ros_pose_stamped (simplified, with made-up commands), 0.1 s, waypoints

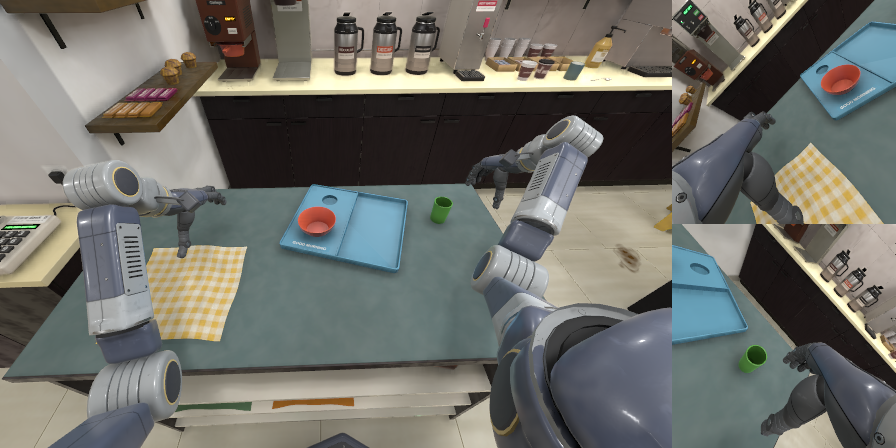R 528 -594 152, -1 0 -100, 100 -1 -1, 89, tips 15 -5 125, 21 99 125, 4 99 125, -12 100 122, -28 100 105. L 609 116 166, 0 0 -100, -87 50 -1, 96, tips 15 36 106, 21 -130 107, 4 -130 108, -13 -131 105, -31 -125 83. Base. Head -19 45. Camera 111 -28 612, 67 -23 -71, -33 -95 0
right_pose: {position: {x: 0.5280, y: -0.5944, z: 0.1523}, orientation: {x: -0.712, y: -0.702, z: 0.002, w: 0.003}}
right_gripper: {position: 0.0893}
right_thumb: {thumb_x: 0.0150, thumb_y: -0.0051, thumb_z: 0.1248}
right_index: {index_x: 0.0210, index_y: 0.0994, index_z: 0.1252}
right_middle: {middle_x: 0.0040, middle_y: 0.0990, middle_z: 0.1253}
right_ring: {ring_x: -0.0124, ring_y: 0.1002, ring_z: 0.1217}
right_little: {little_x: -0.0282, little_y: 0.1000, little_z: 0.1046}
left_pose: {position: {x: 0.6092, y: 0.1161, z: 0.1664}, orientation: {x: -0.502, y: 0.865, z: -0.003, w: 0.001}}
left_gripper: {position: 0.0960}
left_thumb: {thumb_x: 0.0153, thumb_y: 0.0362, thumb_z: 0.1058}
left_index: {index_x: 0.0212, index_y: -0.1297, index_z: 0.1070}
left_middle: {middle_x: 0.0038, middle_y: -0.1302, middle_z: 0.1077}
left_ring: {ring_x: -0.0126, ring_y: -0.1310, ring_z: 0.1047}
left_little: {little_x: -0.0307, little_y: -0.1251, little_z: 0.0833}
base: {forward: 0.0000, left: 0.0000, turn_left: 0.000}
head: {pan: -0.331, tilt: 0.786}

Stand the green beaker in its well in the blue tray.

right_pose: {position: {x: 0.5272, y: -0.5950, z: 0.1521}, orientation: {x: -0.707, y: -0.707, z: 0.000, w: 0.000}}
right_gripper: {position: 0.0891}
right_thumb: {thumb_x: 0.0151, thumb_y: -0.0053, thumb_z: 0.1248}
right_index: {index_x: 0.0210, index_y: 0.0989, index_z: 0.1251}
right_middle: {middle_x: 0.0040, middle_y: 0.0992, middle_z: 0.1253}
right_ring: {ring_x: -0.0125, ring_y: 0.1005, ring_z: 0.1217}
left_pose: {position: {x: 0.6094, y: 0.1153, z: 0.1662}, orientation: {x: -0.500, y: 0.866, z: -0.002, w: 0.000}}
left_thumb: {thumb_x: 0.0154, thumb_y: 0.0364, thumb_z: 0.1063}
left_index: {index_x: 0.0211, index_y: -0.1297, index_z: 0.1068}
left_middle: {middle_x: 0.0039, middle_y: -0.1302, middle_z: 0.1082}
left_ring: {ring_x: -0.0125, ring_y: -0.1312, ring_z: 0.1046}
left_little: {little_x: -0.0306, little_y: -0.1257, little_z: 0.0829}
base: {forward: -0.0017, left: -0.0195, turn_left: 0.123}
head: {pan: -0.338, tilt: 0.778}
